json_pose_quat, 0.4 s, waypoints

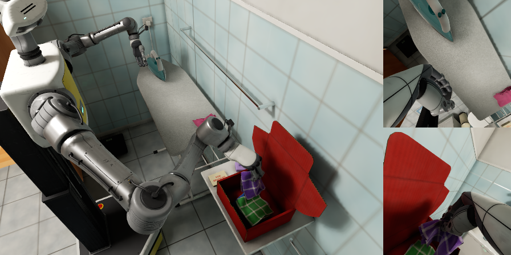R 657 -486 256, 29 -23 -93, 38 -87 33, 0, tips 17 41 136, 27 55 136, 6 57 137, -11 52 132. L 503 483 261, 0 -93 -38, 1 -38 93, 22, tips 15 -31 134, 25 -69 136, 7 -70 135, -11 -70 131. Base. Camera 283 -881 999, 24 67 -70, 92 -39 -6
{"right": {"position": [0.657, -0.486, 0.256], "rotation": [0.144, 0.959, 0.215, 0.119], "gripper": 0.000, "thumb": [0.017, 0.041, 0.136], "index": [0.027, 0.055, 0.136], "middle": [0.006, 0.057, 0.137], "ring": [-0.011, 0.052, 0.132]}, "left": {"position": [0.503, 0.483, 0.261], "rotation": [0.559, 0.829, 0.002, -0.003], "gripper": 0.022, "thumb": [0.015, -0.031, 0.134], "index": [0.025, -0.069, 0.136], "middle": [0.007, -0.070, 0.135], "ring": [-0.011, -0.070, 0.131]}, "base": [0.000, 0.000, 0.000]}

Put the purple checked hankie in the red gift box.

{"right": {"position": [0.664, -0.539, 0.214], "rotation": [0.197, 0.965, 0.136, 0.110], "thumb": [0.019, 0.061, 0.129], "index": [0.023, 0.043, 0.132], "middle": [0.006, 0.051, 0.134], "ring": [-0.011, 0.052, 0.131]}, "left": {"position": [0.503, 0.484, 0.261], "rotation": [0.557, 0.831, 0.002, -0.003], "thumb": [0.015, -0.032, 0.134]}}
